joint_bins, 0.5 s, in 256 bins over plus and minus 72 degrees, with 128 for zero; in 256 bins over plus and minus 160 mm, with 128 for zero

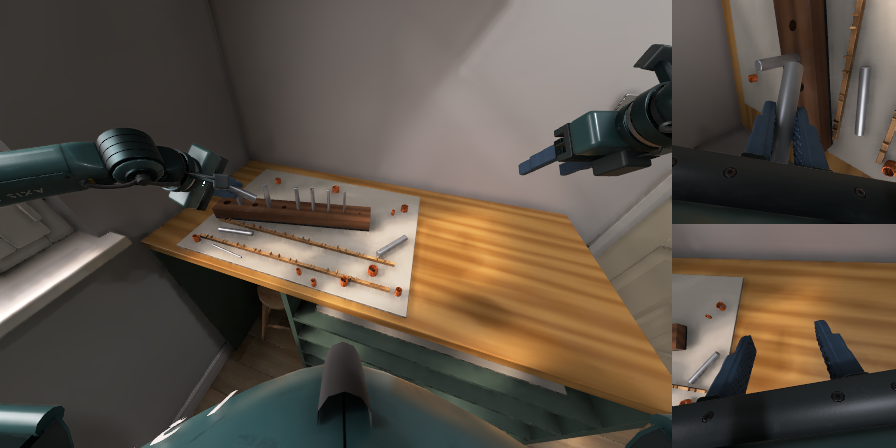R joints 121 79 -97 120 -99 78 42, 471 -351 233, 64 -1 -77, 0 -100 1, 60. L joints 110 66 -110 116 -114 48 -59, 544 250 132, 69 -21 -69, -57 43 -70, 18. Torso joints 265. Base. Head 1 42. Camera 113 2 417, 74 2 -67, 3 -100 0

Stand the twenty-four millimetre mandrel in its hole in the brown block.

128 128 128 128 128 128 128 138 132 130 115 110 137 109 18 0 128 128 128 128 128 128
